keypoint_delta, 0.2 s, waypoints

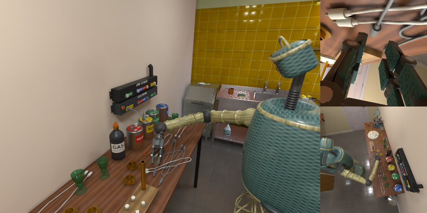R -23 731 921, -12 67 -73, 99 0 -16, 30. Base. Camera 804, 0 35 94, 100 -1 0

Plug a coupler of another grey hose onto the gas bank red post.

R498503490500505503500504503 B500500500
